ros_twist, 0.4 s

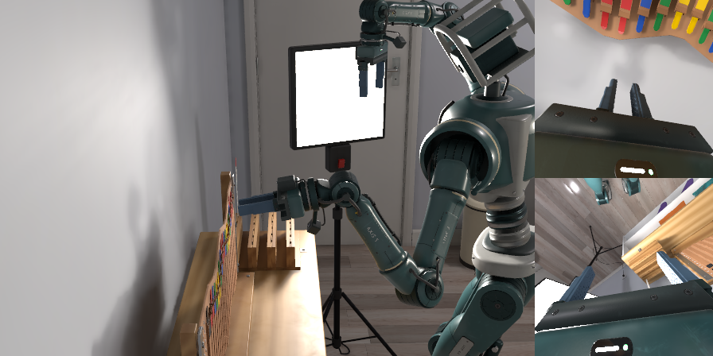R 352 -6 427, 0 0 -100, 0 100 0, 110. L 383 633 309, 87 47 -17, -48 88 0, 25. Base. Camera -302 1728 849, 47 -81 -35, -87 -49 -3

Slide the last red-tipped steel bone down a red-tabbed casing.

right_twist: {linear: {x: 0.000, y: 0.000, z: 0.000}, angular: {x: 0.00, y: 0.00, z: 0.00}}
right_gripper: {position: 0.110}
left_twist: {linear: {x: 0.112, y: -0.212, z: 0.041}, angular: {x: -0.01, y: 0.01, z: 0.01}}
left_gripper: {position: 0.025}
cmd_vel: {linear: {x: 0.000, y: 0.000}, angular: {z: 0.000}}
